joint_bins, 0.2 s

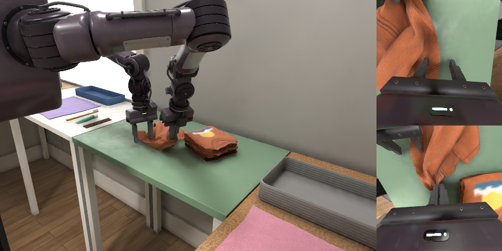R joints 102 46 -124 103 -46 7 75, 494 -158 65, 10 29 -95, 95 -31 0, 2. L joints 91 5 -114 82 -63 6 60, 461 -33 29, -3 -7 -100, -95 30 0, 50. Torso joints 732. Base. Camera -192 -777 482, 72 58 -38, 63 -78 2

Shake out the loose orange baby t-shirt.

128 128 128 128 128 128 128 0 126 127 127 126 129 127 127 116 128 128 128 128
